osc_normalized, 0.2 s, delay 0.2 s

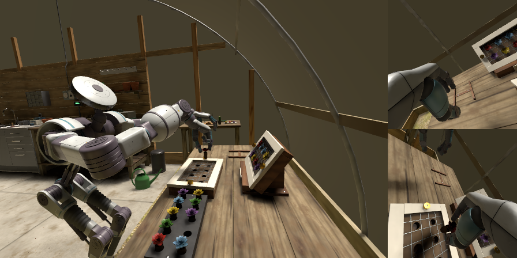R 787 24 158, 16 -19 -97, 74 67 0, 22, tips 21 28 153, 23 87 154, 8 54 86. L 774 332 197, 34 6 -94, -93 -16 -34, 50, tips 21 -23 154, 33 -93 154, 9 -93 154. Base. Camera 950 -925 445, -22 96 -18, 98 21 -6

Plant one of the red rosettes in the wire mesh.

[-0.005, 0.043, -0.137, 0.000, 0.000, 0.000, 0.89, 0.000, 0.000, 0.000, 0.000, 0.000, 0.000, 0.000, 0.000, 0.000, 0.000, 0.000, 0.000, 0.000, 0.000, 0.000, 0.15, 0.000, 0.000, 0.000, 0.000, 0.000, 0.000, 0.000, 0.000, 0.000, 0.000, 0.000, 0.000]
